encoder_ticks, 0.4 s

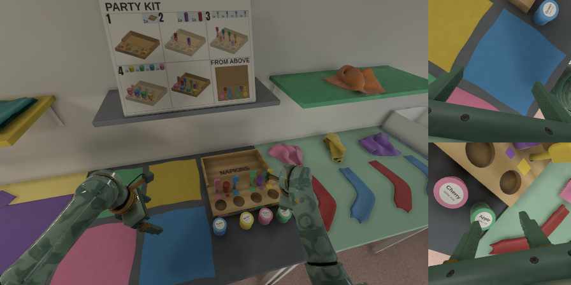R joints 4 4 8 109 131 120 74, 395 -353 112, 20 -24 -95, 80 -52 30, 61. L joints 26 28 -37 110 83 -111 12, 407 123 171, 11 -32 -94, -94 -35 1, 110. Torso joints 445. Base. Head -12 42. Camera 116 -17 709, 73 -16 -67, -21 -98 0
2097,2098,2137,3285,3539,3410,2887,61,2343,2366,1628,3301,2989,780,2189,110,445,0,0,2048,1911,2526

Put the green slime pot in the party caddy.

2127,2073,2184,3261,3498,3491,2973,61,2345,2366,1627,3303,2992,778,2193,110,444,0,0,2048,1911,2526
